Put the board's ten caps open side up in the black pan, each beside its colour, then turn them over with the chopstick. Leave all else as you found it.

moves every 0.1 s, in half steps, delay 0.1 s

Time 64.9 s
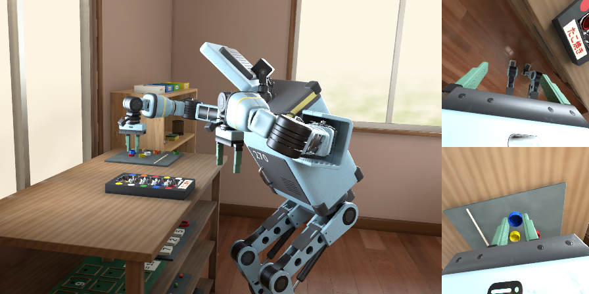C511 R403600724500600500401500516029e465556766 L509586591500600500454500589110e547547525

R518490395
R520498381
R522502375497500499500e459490440
R522502375e460488433
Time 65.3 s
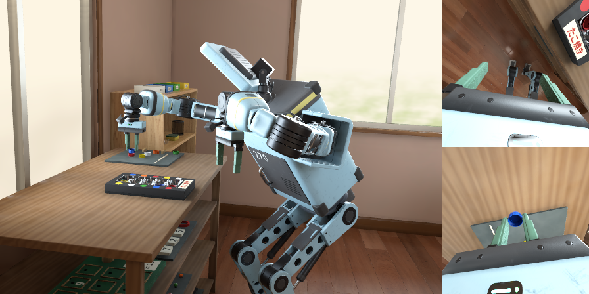C511 R407598700500600501401500516029e457554754 L509586591500600500454500589110e547547525

R522502375e461488425
R522504375
R522504375
R520502376
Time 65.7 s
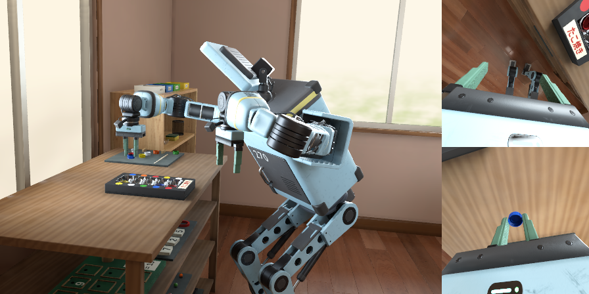C511 R411598673501600500401501516029e448553736 L509586591500600500454500589110e547547525

R522502375e475494399
R522502375e483492396
R519500379499500503500e490492392
R518500386
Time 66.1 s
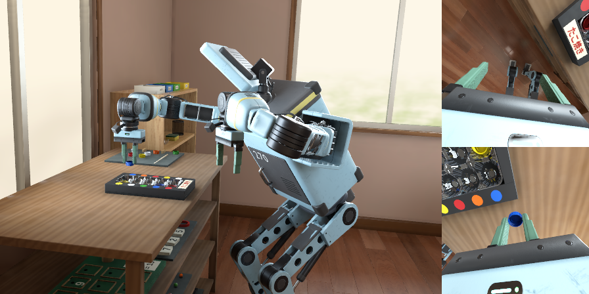C511 R416598645501600500401501516029e444551713 L509586591500600500454500589110e547547525

R516502411
R512504444
R504500474
hold
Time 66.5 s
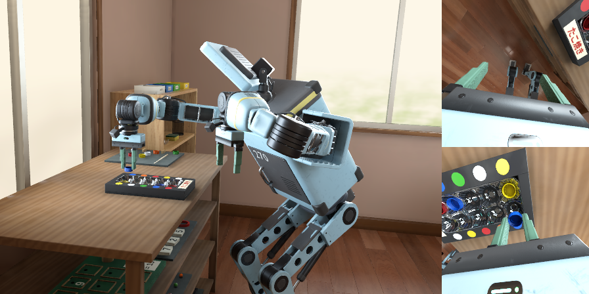C511 R419599628500600500401500516029e445552700 L509586591500600500454500589110e547547525

hold
R500500500
hold
hold
R500512500
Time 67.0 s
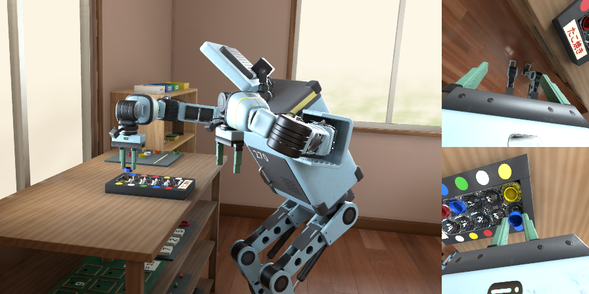C511 R419599628500600500401500516029e445552700 L509586591500600500454500589110e547547525

R500522500
R500526500
R500522500
R500518500
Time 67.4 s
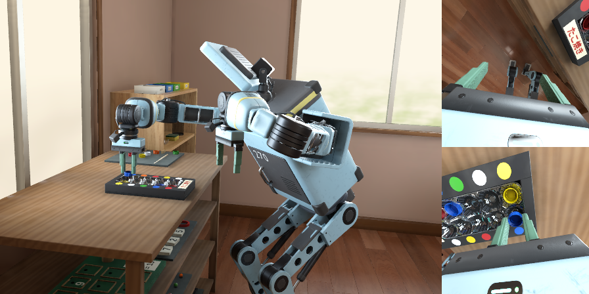C511 R419604628500600500401500516029e444554701 L509586591500600500454500589110e547547525

R500512500
R500508500
R500504500500500500510
R501502502500500500506
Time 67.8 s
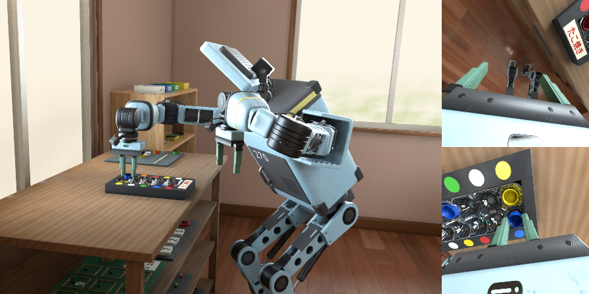C511 R419606628500600500401500516036e444555701 L509586591500600500454500589110e547547525

hold
R500500500
hold
hold
hold
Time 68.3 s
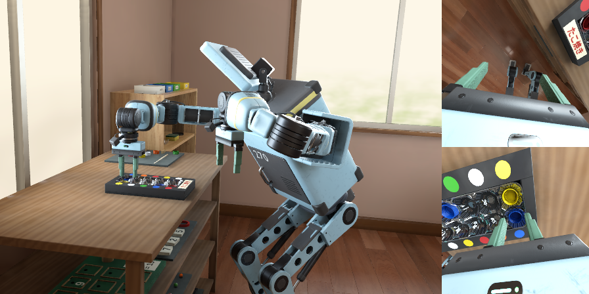C511 R419606628500600500401500516038e444555701 L509586591500600500454500589110e547547525

hold
hold
R500488500
R499474503
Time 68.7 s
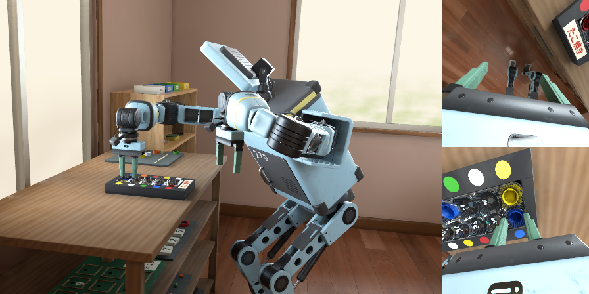C511 R419605628500600500401500516035e444555701 L509586591500600500454500589110e547547525

R498464519e500476520
R496462544
R493474576
R491488601500500500503
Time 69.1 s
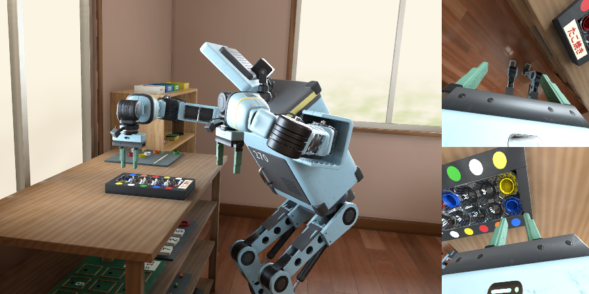C511 R418598637499600500401500516035e444551710 L509586591500600500454500589110e547547525

R492498616
R492500621501500497500e515504610
R490502621e524498604
R490502621
